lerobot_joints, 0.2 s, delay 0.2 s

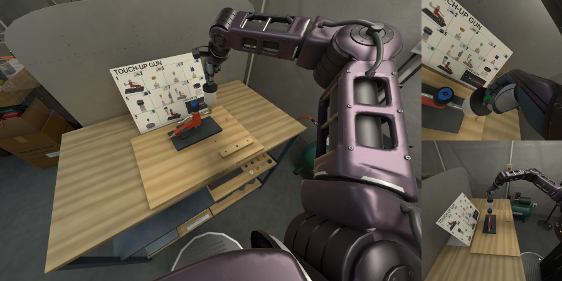R joints 118 40 -111 84 84 -63 49, 614 -183 1111, -1 0 -100, 100 -3 -1, 7, tips 13 30 104, 20 49 105, 5 49 105, -9 36 47, -18 35 42. Torso joints 664. Base. Camera 124 -26 1380, 61 -20 -77, -31 -95 0
{"j1.pos": 117.5, "j2.pos": 39.8, "j3.pos": -111.3, "j4.pos": 84.3, "j5.pos": 84.1, "j6.pos": -63.3, "j7.pos": 48.8, "grip.pos": 8, "thumb_x.pos": 13.5, "thumb_y.pos": 29.6, "thumb_z.pos": 104.3, "index_x.pos": 19.5, "index_y.pos": 49.2, "index_z.pos": 105.2, "middle_x.pos": 5.4, "middle_y.pos": 48.6, "middle_z.pos": 104.9, "ring_x.pos": -8.6, "ring_y.pos": 36.2, "ring_z.pos": 47.3, "little_x.pos": -18.2, "little_y.pos": 34.8, "little_z.pos": 42.5, "t1.pos": 663.8, "forward.pos": 0.0, "left.pos": 0.0, "turn_left.pos": 0.0}

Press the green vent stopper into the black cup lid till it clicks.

{"j1.pos": 117.2, "j2.pos": 40.1, "j3.pos": -111.4, "j4.pos": 84.8, "j5.pos": 83.6, "j6.pos": -63.0, "j7.pos": 49.2, "grip.pos": 0, "thumb_x.pos": 13.5, "thumb_y.pos": 37.6, "thumb_z.pos": 102.3, "index_x.pos": 19.2, "index_y.pos": 43.6, "index_z.pos": 103.4, "middle_x.pos": 5.2, "middle_y.pos": 44.8, "middle_z.pos": 103.1, "ring_x.pos": -8.9, "ring_y.pos": 35.5, "ring_z.pos": 47.1, "little_x.pos": -17.8, "little_y.pos": 34.8, "little_z.pos": 42.4, "t1.pos": 663.8, "forward.pos": 0.0, "left.pos": 0.0, "turn_left.pos": 0.0}
